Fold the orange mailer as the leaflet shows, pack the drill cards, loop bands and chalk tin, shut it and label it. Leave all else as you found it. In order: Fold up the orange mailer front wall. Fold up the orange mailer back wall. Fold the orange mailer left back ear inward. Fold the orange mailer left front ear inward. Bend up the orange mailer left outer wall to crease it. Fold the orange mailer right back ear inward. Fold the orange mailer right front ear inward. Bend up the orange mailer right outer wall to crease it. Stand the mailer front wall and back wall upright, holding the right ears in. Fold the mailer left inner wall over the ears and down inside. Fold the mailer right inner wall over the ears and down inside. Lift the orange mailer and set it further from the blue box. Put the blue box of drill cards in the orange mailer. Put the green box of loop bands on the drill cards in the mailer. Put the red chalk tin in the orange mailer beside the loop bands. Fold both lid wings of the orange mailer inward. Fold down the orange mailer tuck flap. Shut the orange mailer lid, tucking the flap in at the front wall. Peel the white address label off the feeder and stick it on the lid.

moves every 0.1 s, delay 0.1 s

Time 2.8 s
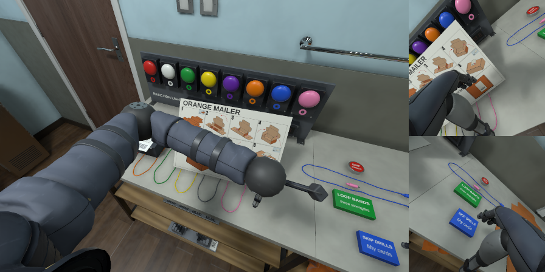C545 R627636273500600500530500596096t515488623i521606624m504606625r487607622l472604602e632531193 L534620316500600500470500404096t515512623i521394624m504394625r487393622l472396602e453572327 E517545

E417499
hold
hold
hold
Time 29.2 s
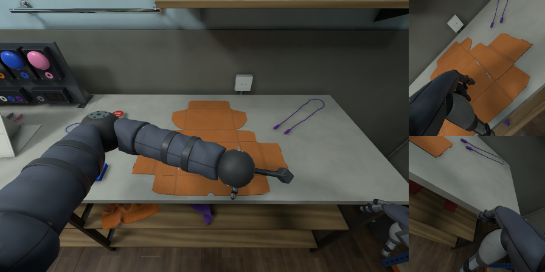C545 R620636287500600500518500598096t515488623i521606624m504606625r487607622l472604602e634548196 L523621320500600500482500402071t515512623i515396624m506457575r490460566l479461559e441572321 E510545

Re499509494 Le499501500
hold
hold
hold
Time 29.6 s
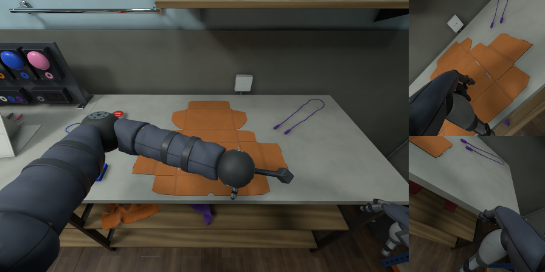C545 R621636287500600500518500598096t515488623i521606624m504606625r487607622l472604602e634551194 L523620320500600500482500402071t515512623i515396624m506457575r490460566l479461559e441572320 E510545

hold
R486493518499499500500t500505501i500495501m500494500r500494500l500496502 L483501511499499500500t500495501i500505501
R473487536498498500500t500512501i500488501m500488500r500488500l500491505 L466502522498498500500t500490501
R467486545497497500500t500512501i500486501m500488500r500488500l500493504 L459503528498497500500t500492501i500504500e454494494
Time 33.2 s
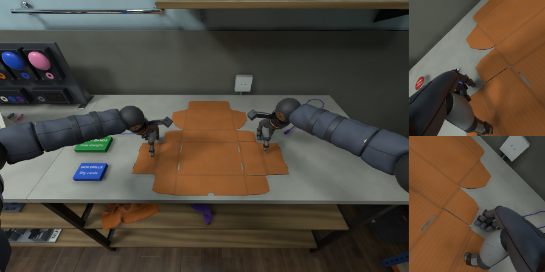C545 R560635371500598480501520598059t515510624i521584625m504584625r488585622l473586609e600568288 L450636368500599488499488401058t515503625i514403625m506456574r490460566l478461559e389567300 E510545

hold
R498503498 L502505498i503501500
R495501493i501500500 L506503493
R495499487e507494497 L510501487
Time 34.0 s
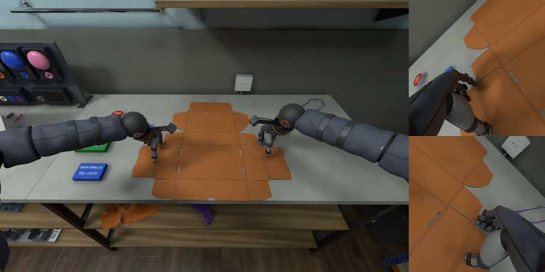C545 R560635361500598480501520598059t515510624i522584625m504584625r488585622l473586609e606566284 L455636359500599487499487401059t515503625i516402625m506456574r490460566l478461559e388568298 E510545

R507485493 L499485491i500505501
R500480495503500500500 L505481503500501497500i499501501
R487486479508500500500 L527490505501502491500i499499500
R478494463512500500500 L545500504502503488500i499498500
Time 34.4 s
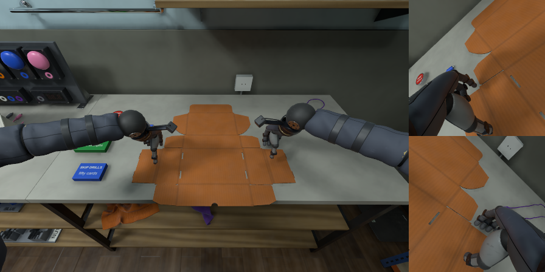C545 R561629355500599483501517599059t515510624i522584625m504584625r488585622l473587609e612563279 L458630356503599487498487401057t515503625i516405626m506456574r490460566l478461559e386565297 E510545

R475497457514500500500e515504483 L552504503502504486500
R474498457514501499500e511506487 L553504504503504486500
R473499458514501499500e506512490 L552505504503504486500e521513514
R473500458515500500500e502517493 L551505504503504485500e522514512
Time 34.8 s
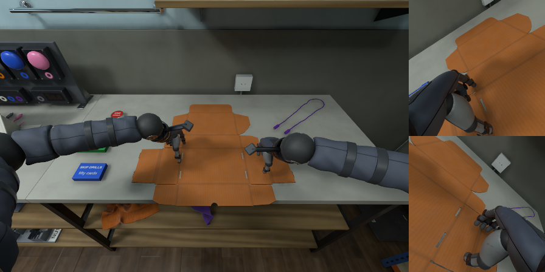C545 R550627338501600504502496600059t515510624i522584625m504584625r488585622l473587609e618565272 L481632357522597490490492401058t515503625i515404626m506456574r490460566l478461559e394571303 E510545

R474500458515500500500e497520497 L550506504503504485500
R473500458515500499500e490524503 L547507504503503487500
R472500459515500499500e485529506 L541508503502503489500
R472502460516500500500e480533507 L529510502501502491500
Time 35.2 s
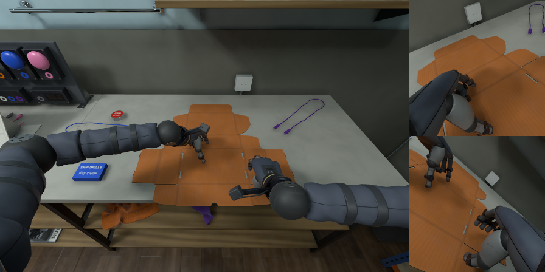C545 R538627321502596527502473596059t515510624i522584625m504584625r488585622l473587609e617574271 L503634359541591491483498401058t515503625i515404626m506456574r490460566l478461559e404578308 E510545

R473507462517499500500e474537507 L513513501
R475512466518499499500e471540505 L503512500501500499500
R478518475518499500500e473544495 L499511499t500492501i500506501m500500499
R480523486517499500500e478545485 Lt500481502i500517502m500500497r500500497l501500498
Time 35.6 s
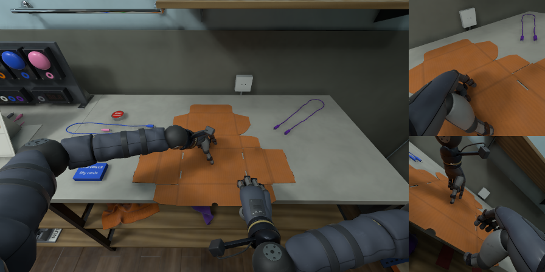C545 R528629308502588548501452588059t515510624i522584625m504584625r488585622l473587609e607589274 L509637360547588492482500402059t516505624i515404626m506456574r490460566l478461559e409582309 E510545

R482524496517499500500e481539482 Lt500470501i501528501
R486519501515499501500e486527486 L500511498t500469500i501529500m500500497r500500497l501500497
R493510502e494512493 Lt498476499m500500497r500500497
Lt497490498i499510498m500500497r500500497l501500498
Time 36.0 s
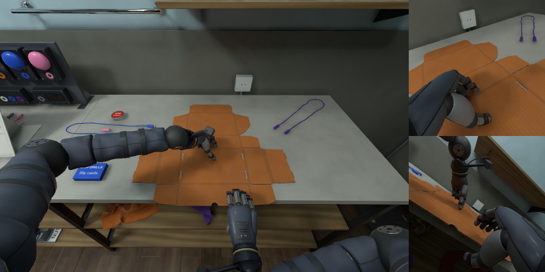C545 R520638305501572569501431572059t515510624i522584625m504584625r488585622l473587609e598606267 L509636361547588492482501402028t519482626i517422628m506456571r490460563l479461557e408582309 E510545

Lt497504500i499500499m500500497r500500497l500500498
Lt496511500i498494499m500500497r500500497l500500498
Lt496514501i498491500m500500497l500500498
Lt496517500i498489500m500500497r500499498l500499498
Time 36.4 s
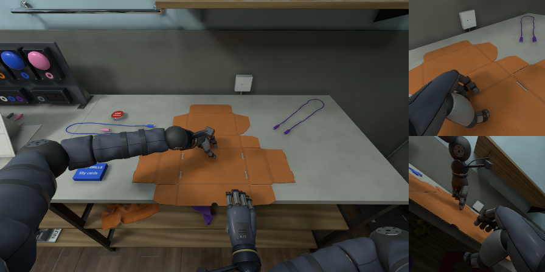C545 R520638305500572570501430572059t515510624i522584625m504584625r488585622l473587609e598606267 L509636361547588493482502402024t519478625i517423627m506456567r490460559l479461554e408582309 E510545

R500500502 Lt496517500i499487500m500499498
Lt496515499i499487499m500499501r499498500l500499500
Li499487499m500500503r499499502l500500502
Lt495511499i498491499m500501504r500500503l500500503
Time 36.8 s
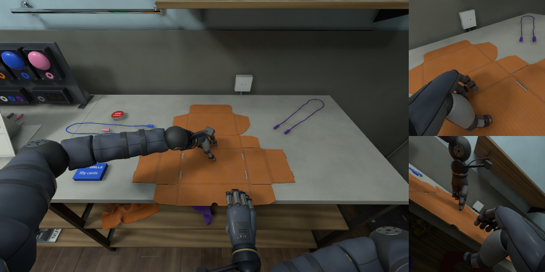C545 R520638305500572569501431572059t515510624i522584625m504584625r488585622l473587609e598606267 L509637360547588492482501402040t520490625i517414626m506455565r490459558l479460553e408582309 E510545

Lm500501503r500500503
R500500503 Li498493499m500500503r500500503l501501502
R500499515e504501496 Lt495507499m500500503l501501502
R500497527t500502500i499498500m500498500r500498500l500498500e505499497 Lt495507500r500501502
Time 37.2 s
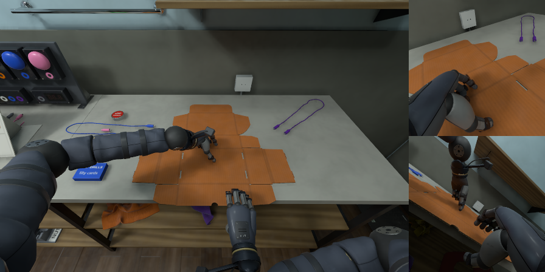C545 R520638306500572569501431572059t515510624i522584625m504584625r488585622l473587609e598606267 L509637360547588492482501402046t520494625i516410626m506456570r490459562l479460556e408582309 E510545

R500491523500499500500t500506500i499497500m500499500 L498511499m500500502l500500501
R498483513t500503500i500498500m500498500r500498500l500497500 Li499496500r500500501l500500501
R494479507497497502500t500503500i500499500m500499500r500494500l500495500 Lt495506499r500500501
R490478507495496505500t501510500i500496500m500498500
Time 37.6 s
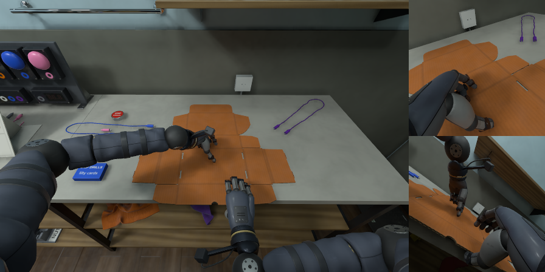C545 R519633313499572569500431572056t514511624i521581625m504583625r488582622l473583609e600605267 L509637360547588492482501402048t520496626i516409626m506456572r490460564l479461558e408582309 E510545

R488479510493495506500t502517499i500493500m500497500
R488479514492495507500t503519498i500493499m500496500e503485512
R490480519492495507500t503518497i500495499e505481513
R493483523492495507500t503512498i500498499e507481510 Lm500500501l500500501
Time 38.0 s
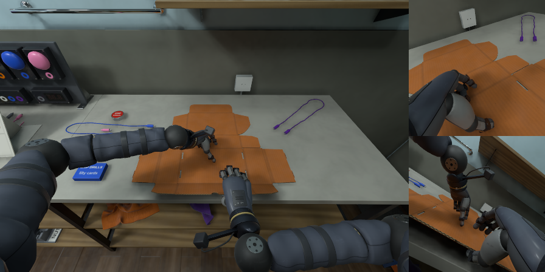C545 R514625317488579560500439579043t513518624i521574625m504579625r488578622l473580609e601600271 L509636361547588492482500402049t520496625i516407626m506456572r490460564l479461558e408582309 E510545

R496487525494496506500t503512498i500499500e508483507 Lr500500501
R499492526496497506500t503509499i500501500e508485504
R500497527497498505500t503510498i500500501e506489503
R500502529497498503500t503508499e503491504
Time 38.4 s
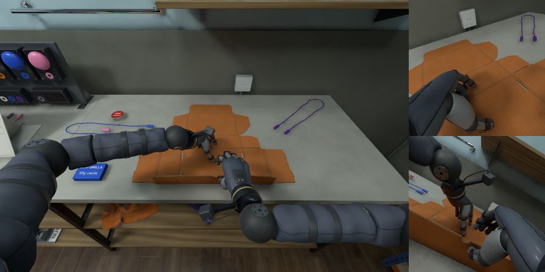C545 R513620326479582553500446584039t512522623i521573625m504578625r488578622l473580609e604592274 L509637361547588492482501402049t520496625i516407626m506456573r490460565l478461559e408582309 E510545

R500509533498499502500t503505500i500501500m500501500e499494505
R501515534498500501500t503498501i500504500m500503500e496498505
R501510518494501500500t502496501i500505500e497494507
R501501496488501498500t502505500i500496500m500494500r500494500l500494500e498489508
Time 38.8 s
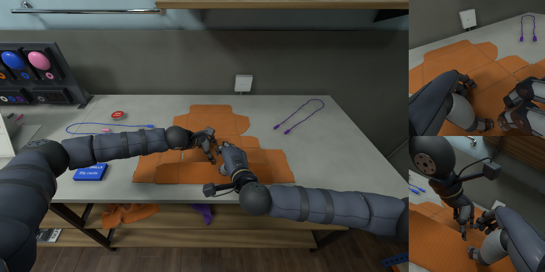C545 R513623338475583550500449586039t513523623i521575625m504579625r488578622l473580609e604590276 L509637361547588492482501402050t520496625i516407626m506456573r490460565l478461559e408582309 E510545

R501499481486502496500t501507499r500493500l500492500
R503502475488502494500i500494500l500494500
R503507471492502494500t500503500m500497500r500496500l500496500
R503511468495502494500i500498500m500498500r500497500l500497500e496506500
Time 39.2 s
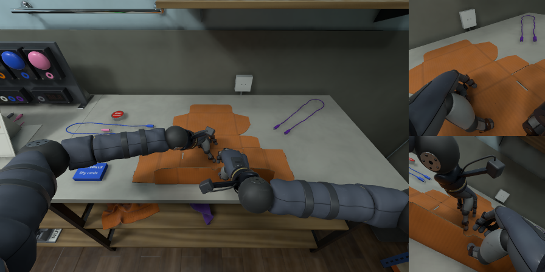C545 R514624329482592534500466594029t516528623i521571625m504574625r488571622l472572609e604586279 L509637360547588492482501402050t520496625i516407626m506456573r490460565l478461559e409582309 E510545

R502509478t500502500i500497500m500497500r500497500l500497500
Rt500504499i500496499m500497499r500497500l500497500
R501501500t500506499i500496499m500497500r500497500l500497500
R500501501t499500501i500497500m500496500r500495500l500495500
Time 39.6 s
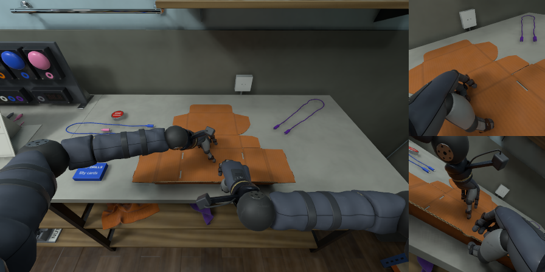C545 R514626321486594531500469595023t516531623i521567625m504570624r488567622l472568609e603588278 L509637360547588492482501402050t520497625i516407626m506456573r490460565l478461559e409582309 E510545

Rt499494502r500495500l500495500
Ri500498501m500496500r500495500l500495500
Ri500497501m500496501r500495500l500495500
Ri500496501m500496501r500495500l500495500
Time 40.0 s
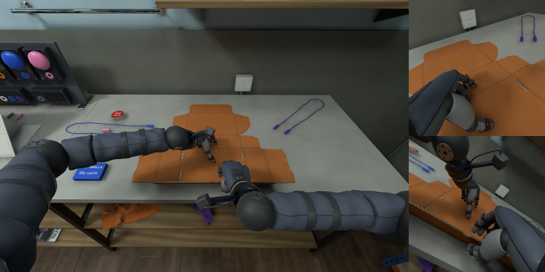C545 R514626321486594531500469595023t515527625i521564625m504566625r488561622l472562609e603588278 L509637360547588492482501402050t520497625i516407626m506456573r490460565l478461559e409582309 E510545

Ri500494500m500495500r500495500l500495500
Ri500493500m500494500r500495500l501495500
Ri500493500m500494500r500495500l501495500
Ri500493500m500495500r500496500
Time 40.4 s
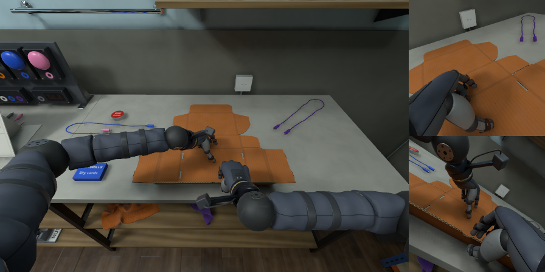C545 R514626321486594531500469595017t515526625i521557626m504559626r488554622l472556609e603588278 L509637360547588492482501402050t520497625i516407626m506456573r490460565l478461559e409582309 E510545

Ri500494499m500494499l500498500
Ri500496499m500494500
Rt501509499i500496499m500499500
Rt501515497i500495498m500499499
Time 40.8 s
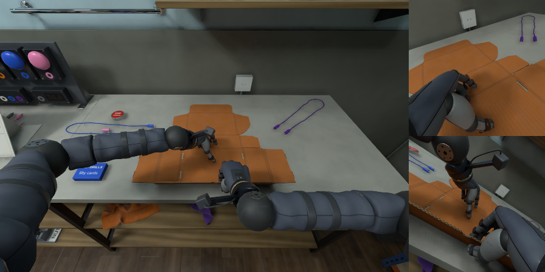C545 R514626321486594531500469595010t515526625i521550625m504552626r488551622l473553609e603588278 L509637360547588492482501402050t520497625i516407626m506456573r490460565l478461559e409582309 E510545

Rt500508500i500501500m500498500
Rt500503500i500499500m500499500r500496500l500496500
Rt501509498i499493498m500498499
Rt502516494i499488495m500497497
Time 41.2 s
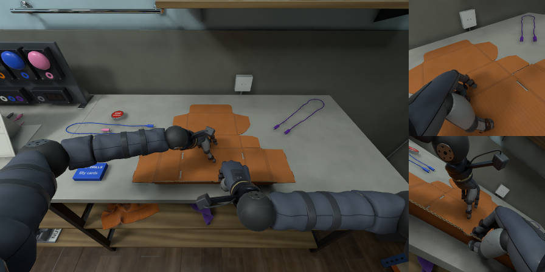C545 R514626321486594531500469595001t515534625i521549625m504551625r487549622l472551609e603588278 L509637360547588492482501402050t520497625i516407626m506456573r490460565l478461559e409582309 E510545

Rt502518493i499488495m500496498r501496498
Rt502520493i498489495m500495499r501496498
hold
Rt501521492r500498499
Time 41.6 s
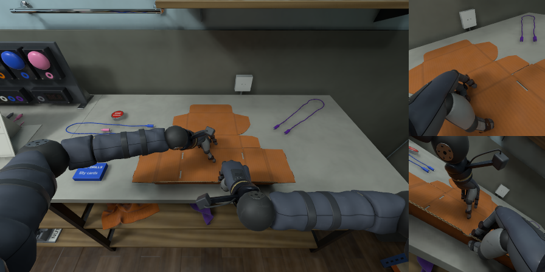C545 R514626321486594531500469595000t516534624i522546624m504547624r488547622l472549609e603588278 L509637360547588492482501402050t520497625i516407626m506456573r490460565l478461559e408582309 E510545

R500501501t502522492
R500502501
hold
hold
L498503498
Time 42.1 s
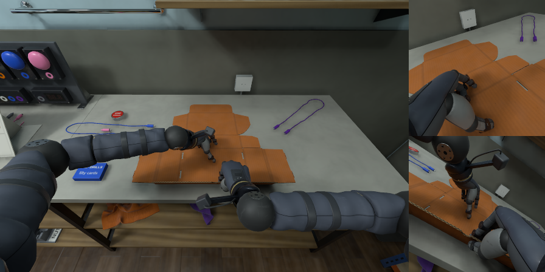C545 R514626321486594531500469595000t515534624i522546624m504547624r487547622l472549609e602588278 L509637361547588492482501402050t520496625i516407626m506456573r490460565l478461559e408582309 E510545

R500501501 L498493499498500501500i499498499
L496474507496498500500t496506500i499497500
L493457514493497499500t499507499i500493499m500500501r500500501
L492450516491496498500t500508499i500492499l501500501
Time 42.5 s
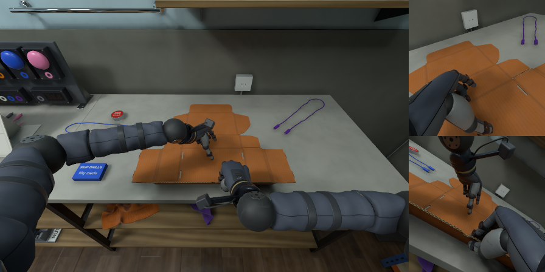C545 R514626321486594531500469595000t515533624i522546624m504547624r487547622l472549609e603588278 L508629361547587489484497401059t515503625i515403626m506456573r490460565l478461559e408580309 E510545

L491450516490495497500t500506499e498471507
L490451517490494497500
L489453517489494497500
L488461516487493496500
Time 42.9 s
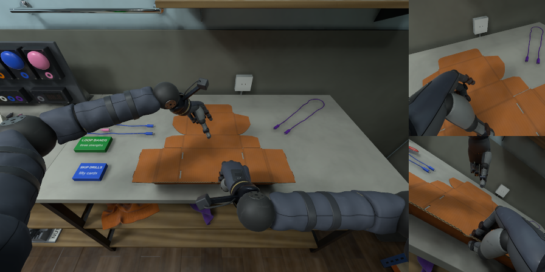C545 R514626321486594531500469595000t515534624i522546624m504547624r487547622l472549609e602588278 L504607368552583481491482402069t515510624i515396624m506456574r490460566l479461560e407568312 E510545

L485472515486491495500
L483488512486490495500
L482502509487489495500
Ri498491496m501497498 L482509507487489494500
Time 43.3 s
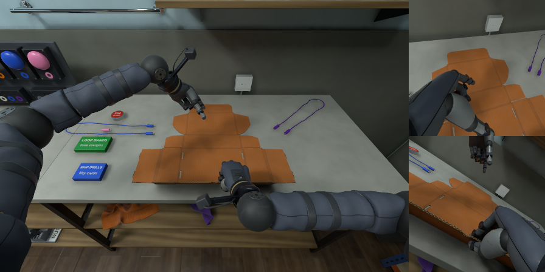C545 R514626321486594531500469595000t515534624i522546624m504547624r487547622l472549609e602588278 L499597373560575472501465406069t515510624i515396624m506456574r490460566l479461560e407563313 E510545

L481509507487489494500
L482505508487489494500
L482501508487489494500
L482502508486489494500e496498498
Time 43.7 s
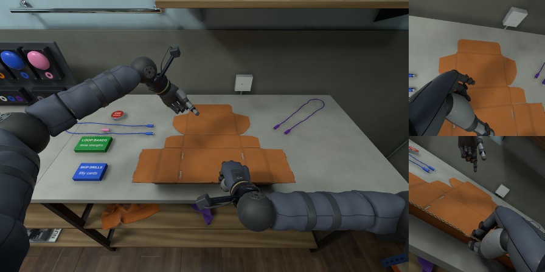C545 R514626321486594531500469595000t515534624i521546624m505547624r487547622l472549609e602588278 L491600377572562470513445418069t515510624i515396624m506456574r490460566l479461560e405565311 E510545

L483505507487489494500e496499498
L483510506487489494500
R500499500 L482516504487489494500
R500489500 L481518504487489494500
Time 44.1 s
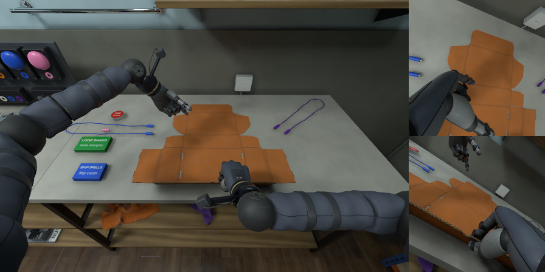C545 R514626321486594531500469595000t515534624i521546624m505547624r487547622l472549609e602588278 L483602380582549471520428434069t515510624i515396624m506456574r490460566l479461560e403566310 E510545

R500477501 L481519504487489494500
R499470500e498485509 L482515504488490494500
R499469499e498484510 L483512504487490493500
R500470499e498485508 L483510505487489493500
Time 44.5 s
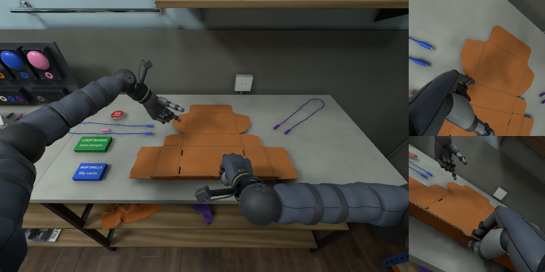C545 R514617321486594531500469595000t515534624i521546624m505547624r487547622l472549609e602584280 L476609382591536477522415452069t515510624i515396624m506456574r490460566l479461560e401570308 E510545

R500472500e498486507 L483512505487489494500
R500482500 L482515504487489494500
L484518502488490494500
Ri499491496m500496498 L490512501493494496500
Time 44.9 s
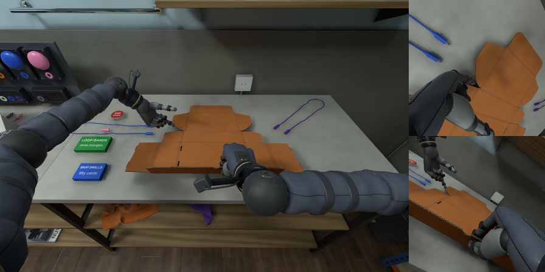C545 R514607321486594531500469595000t516534624i521546624m505547624r487547622l472549609e602579283 L468614384596523487519405474069t515510624i515396624m506456574r490460566l479461560e401573307 E510545

hold
hold
hold
Ri496489495m500495497
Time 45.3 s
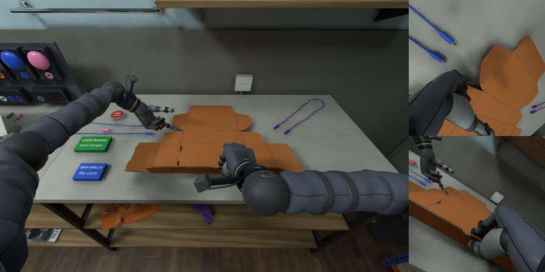C545 R514607321486594531500469595000t516534624i524547625m505547624r487547622l472549609e602579283 L466616385597520489517404478069t515510624i515396624m506456574r490460566l479461560e401575306 E510545

hold
hold
R500499499i493488495
hold
hold
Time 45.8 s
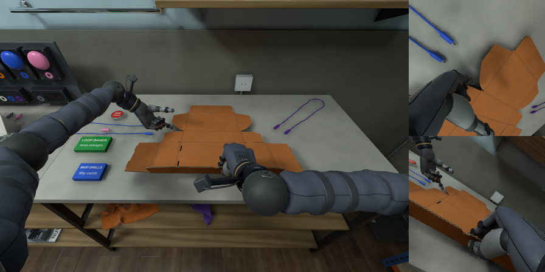C545 R514607321486594531500469595000t517534624i526546624m504547624r487547622l472549609e602579283 L467616385597520489518404478069t515510624i515396624m506456574r490460566l479461560e401575306 E510545

R500499500
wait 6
Ri494488494
hold
hold
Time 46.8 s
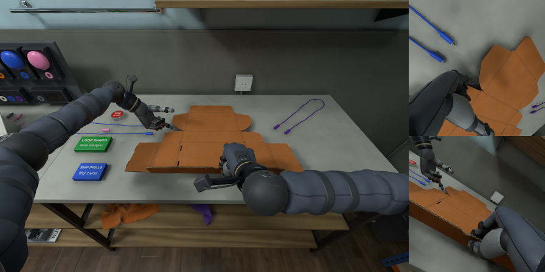C545 R514607321486594531500469595000t517534624i524546624m504547623r487547622l472549609e602579283 L467616385597520489518404478069t515510624i515396624m506456574r490460566l479461560e401575306 E510545

Ri497490495r501498499
hold
Ri500491496m501494496
Rt502522492i503493498r500498499
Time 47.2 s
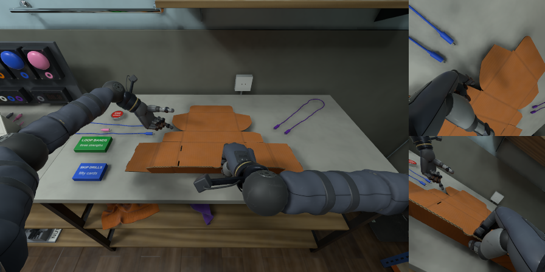C545 R514607321486594531500469595000t515534624i517547624m504547624r488547622l472549609e602579283 L467616385597520489518404478069t515510624i515396624m506456574r490460566l479461560e401575306 E510545

R501500500500501500500
Ri499489495m500494497
L502503499
L508513495
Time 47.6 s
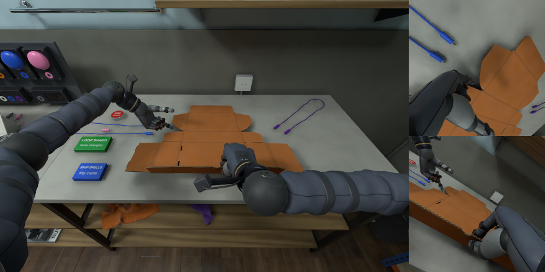C545 R514607321486594531501469595000t516534624i519547624m505548624r487548622l472549609e602579283 L467616385597520489518404478069t515510624i515396624m506456574r490460566l479461560e401575306 E510545

Ri501492497r501497499 L516518493
L522511494
L524503495
Ri499490496 L522499496500501500500
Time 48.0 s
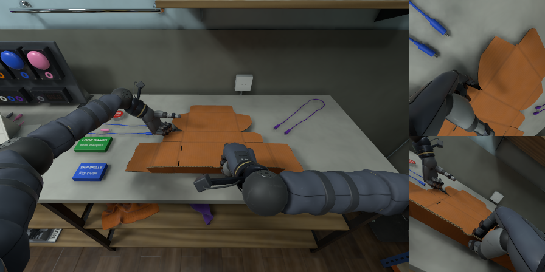C545 R514607321486594531500469595000t516535624i520547625m505548624r488548622l472549609e602579283 L474622382597520489517404478069t515510624i515396624m506456574r490460566l479461560e402578306 E510545

R500504499 L516499498
R499515500 L508501499500500499500
R500525500 L501503500500499498500t500499501i500502501
R500529500e501513493 L499504500500500498500
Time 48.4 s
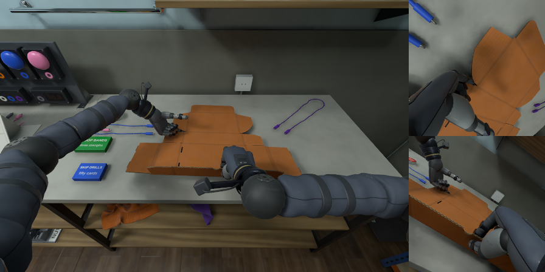C545 R514612321486594531501469595000t515535624i518547625m505548624r488547622l472549609e602581282 L479622381597519488517404478070t515510624i516395624m506456574r490460566l479461560e404579307 E510545

R500529500e501511494 L499504501500500498500i499504501
R501529500 L500504500500500498500i499503501
R500524500 L500503500500500498500
R500513500
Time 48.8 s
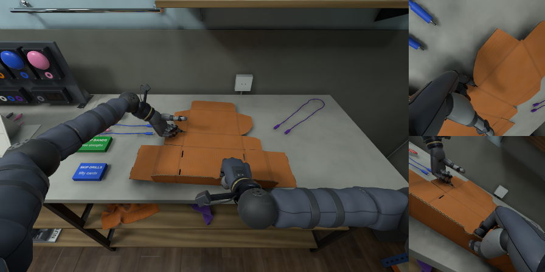C545 R515623321486594531501469595000t515535624i518547625m505547624r488547622l472549609e602586279 L479623382598517489514404478067t515509624i516399625m506456574r490460566l479461560e405580307 E510545

Li499501500
hold
hold
Rt501520492i501492497m500496498r500498499
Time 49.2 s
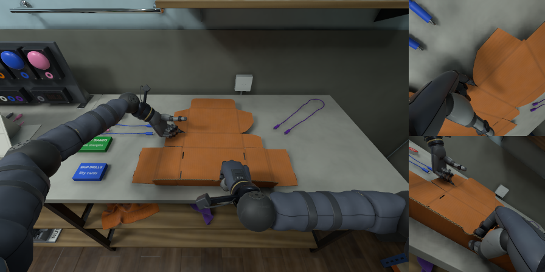C545 R514625321486594531500469595000t515535624i518547624m505547624r488547622l472549609e602588278 L479624382598516489513403478067t515509624i515398625m506456574r490460566l479461560e405581307 E510545

Rt500510497i502505502m500492492r501496497 Li499501500
Rt500490502i501530505m500487477r503488486l505494495
Rt499469502i499545503m502491461r504485465l511486479
R500501500t499465500i496543498m502499458r502494453l509487463 Li499501500
